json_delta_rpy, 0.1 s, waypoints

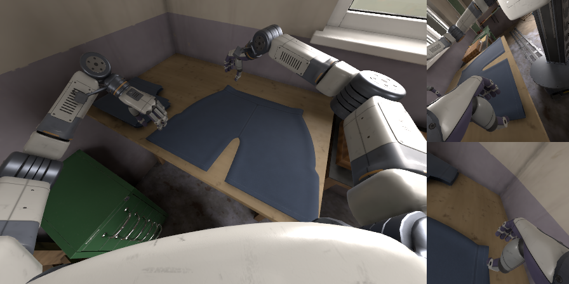R 762 -195 105, 16 8 -98, 89 42 18, 54, tips 15 12 125, 21 81 125, 4 82 125, -12 82 122, -28 84 109. L 526 156 64, -5 -9 -99, 44 89 -10, 54, tips 15 -12 124, 21 -81 126, 4 -82 125, -12 -82 121, -28 -84 109. Base. Head -9 54. Camera 122 -11 469, 58 -9 -81, -15 -99 0

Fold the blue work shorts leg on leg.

{"right": {"position": {"x": 3.2, "y": 7.4, "z": -22.2}, "rotation": {"roll": -2.4, "pitch": 3.9, "yaw": 5.2}, "thumb": {"thumb_x": 0.1, "thumb_y": -0.3, "thumb_z": 0.0}, "index": {"index_x": 0.0, "index_y": 0.2, "index_z": 0.0}, "middle": {"middle_x": 0.0, "middle_y": -0.2, "middle_z": 0.0}, "ring": {"ring_x": 0.0, "ring_y": -0.2, "ring_z": 0.0}}, "left": {"position": {"x": 0.5, "y": 0.8, "z": -9.4}, "rotation": {"roll": -0.3, "pitch": 0.0, "yaw": 0.3}, "grip": 0.57, "thumb": {"thumb_x": 0.1, "thumb_y": 0.2, "thumb_z": 0.0}, "index": {"index_x": 0.0, "index_y": 0.2, "index_z": 0.0}, "middle": {"middle_x": 0.0, "middle_y": 0.2, "middle_z": 0.0}, "ring": {"ring_x": 0.0, "ring_y": 0.2, "ring_z": 0.0}, "little": {"little_x": 0.1, "little_y": 0.3, "little_z": 0.1}}, "head": {"pan": 0.2, "tilt": 0.0}}
